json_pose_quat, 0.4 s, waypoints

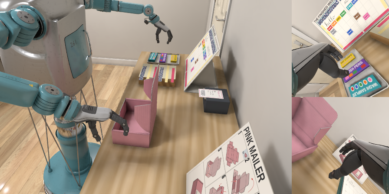R 392 -403 976, 34 7 -94, 92 17 35, 80, tips 15 -1 125, 21 94 125, 4 94 125. L 467 567 938, 0 0 -100, -100 -1 0, 49, tips 15 -15 125, 21 -79 126, 4 -79 125. Base. Camera 586 -932 1489, -13 82 -56, 99 16 1
{"right": {"position": [0.392, -0.403, 0.976], "rotation": [0.111, 0.630, 0.756, 0.136], "gripper": 0.080, "thumb": [0.015, -0.001, 0.125], "index": [0.021, 0.094, 0.125], "middle": [0.004, 0.094, 0.125]}, "left": {"position": [0.467, 0.567, 0.938], "rotation": [0.001, -0.710, 0.705, 0.001], "gripper": 0.049, "thumb": [0.015, -0.015, 0.125], "index": [0.021, -0.079, 0.126], "middle": [0.004, -0.079, 0.125]}, "base": [0.000, 0.000, 0.000]}

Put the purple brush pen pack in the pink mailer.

{"right": {"middle": [0.005, 0.095, 0.125]}, "left": {"position": [0.474, 0.578, 0.820], "rotation": [-0.001, -0.707, 0.708, 0.001], "middle": [0.004, -0.079, 0.126]}}
